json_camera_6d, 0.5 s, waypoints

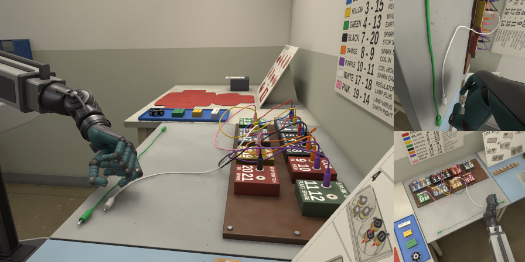R -167 110 575, -5 77 -64, 100 1 -7, 6, tips 18 30 104, 18 66 105, 6 36 87, -9 32 79, -18 32 70. Base. Camera 314, -2 -95 -30
{"arm": {"position": [-0.167, 0.110, 0.575], "rotation": [0.050, 0.638, 0.769, 0.997, 0.010, -0.073], "gripper": 0.006, "thumb": [0.018, 0.030, 0.104], "index": [0.018, 0.066, 0.105], "middle": [0.006, 0.036, 0.087], "ring": [-0.009, 0.032, 0.079], "little": [-0.018, 0.032, 0.070]}, "base": [0.000, 0.000, 0.000]}

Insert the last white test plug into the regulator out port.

{"arm": {"position": [-0.173, 0.113, 0.572], "rotation": [0.059, 0.634, 0.771, 0.996, 0.014, -0.087], "gripper": 0.006, "thumb": [0.018, 0.030, 0.104], "index": [0.018, 0.067, 0.105], "middle": [0.006, 0.036, 0.087], "ring": [-0.008, 0.032, 0.078], "little": [-0.018, 0.033, 0.071]}, "base": [0.000, 0.000, 0.000]}
